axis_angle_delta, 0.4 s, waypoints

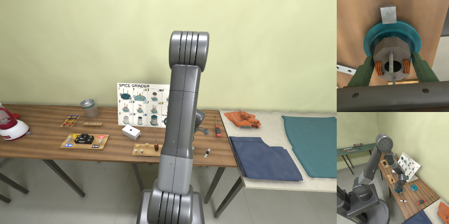R 439 -62 54, 1 24 -97, -100 0 0, 64. Base. Camera -83 3 738, 76 3 -64, 4 -100 0

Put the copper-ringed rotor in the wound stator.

position: 0.0 0.1 4.0; rotation: 0.95 -0.16 -0.27 0.1
base: 0.0 0.0 0.0
